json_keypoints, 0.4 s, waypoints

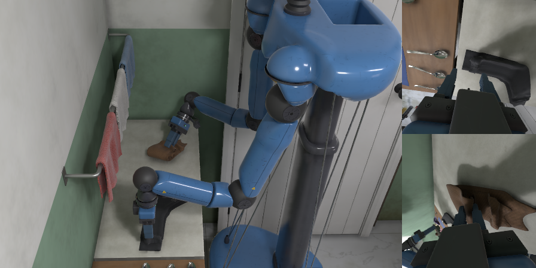R 425 -259 821, 46 57 -68, -43 -53 -73, 18. L 480 247 884, 0 0 -100, 0 -100 0, 55. Base. Camera 364 1187 2014, -4 -79 -62, -100 4 2
{"right": {"points": [369.9, -326.5, 903.2, 433.8, -248.5, 835.3, 417.1, -268.8, 807.2]}, "left": {"points": [479.9, 247.6, 1004.4, 479.6, 210.0, 884.4, 479.9, 285.0, 884.4]}, "base": [0.0, 0.0, 0.000]}

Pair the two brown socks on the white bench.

{"right": {"points": [374.0, -321.7, 928.2, 432.4, -251.6, 847.0, 409.8, -279.6, 819.2]}, "left": {"points": [479.6, 247.8, 1004.4, 479.3, 210.2, 884.5, 479.7, 285.2, 884.4]}, "base": [-0.5, 0.9, 0.000]}
